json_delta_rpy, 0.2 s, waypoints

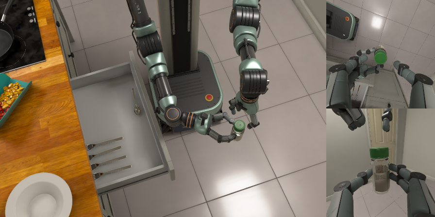R 662 32 947, 46 89 -1, 89 -46 0, 34, tips 0 -26 145, 12 25 147, -12 25 146. L 666 54 1050, 3 -1 -100, 94 35 2, 58, tips 0 38 146, 12 -37 147, -12 -37 147. Camera 1188 -280 2265, -46 5 -89, 21 98 -6

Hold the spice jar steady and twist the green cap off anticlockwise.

{"right": {"position": {"x": -3.6, "y": 8.7, "z": -2.5}, "rotation": {"roll": -0.3, "pitch": 0.1, "yaw": 1.4}, "grip": 0.16, "thumb": {"thumb_x": 0.0, "thumb_y": 25.3, "thumb_z": -9.6}, "index": {"index_x": 0.0, "index_y": -20.0, "index_z": -6.2}, "middle": {"middle_x": 0.0, "middle_y": -19.0, "middle_z": -5.9}}, "left": {"position": {"x": -2.4, "y": -7.2, "z": 2.9}, "rotation": {"roll": 0.4, "pitch": 1.0, "yaw": 0.5}, "thumb": {"thumb_x": 0.0, "thumb_y": 0.3, "thumb_z": 0.2}, "index": {"index_x": 0.0, "index_y": 0.0, "index_z": 0.1}, "middle": {"middle_x": 0.0, "middle_y": 0.0, "middle_z": 0.1}}}
